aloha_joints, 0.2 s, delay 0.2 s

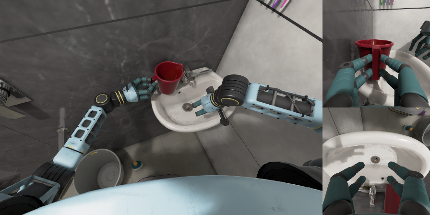R joints 35 69 -56 135 48 -80 -41, 398 -228 997, 33 1 -95, -22 97 -6, 50, tips 19 -33 131, 19 33 131, -19 33 131, -19 -33 132. L joints 17 16 -28 79 114 -46 -3, 534 -16 1016, 36 -93 -1, -93 -36 0, 11, tips 18 14 131, 19 -13 131, -19 -13 130, -19 13 130. Torso joints 820. Base. Camera 120 -9 1504, 51 -6 -86, -12 -99 0
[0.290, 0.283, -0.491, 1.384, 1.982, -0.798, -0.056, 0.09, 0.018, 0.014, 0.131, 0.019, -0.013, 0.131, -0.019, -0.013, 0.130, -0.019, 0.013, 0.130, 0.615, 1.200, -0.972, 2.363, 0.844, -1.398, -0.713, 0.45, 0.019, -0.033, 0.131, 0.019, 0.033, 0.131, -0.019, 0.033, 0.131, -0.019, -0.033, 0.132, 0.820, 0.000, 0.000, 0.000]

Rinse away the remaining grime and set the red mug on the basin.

[0.309, 0.266, -0.480, 1.334, 1.992, -0.819, -0.083, 0.00, 0.018, -0.013, 0.116, 0.019, 0.025, 0.103, -0.019, 0.026, 0.103, -0.019, -0.026, 0.101, 0.615, 1.200, -0.972, 2.364, 0.844, -1.398, -0.712, 0.45, 0.019, -0.032, 0.131, 0.019, 0.033, 0.131, -0.019, 0.034, 0.131, -0.019, -0.033, 0.132, 0.820, 0.000, 0.000, 0.000]
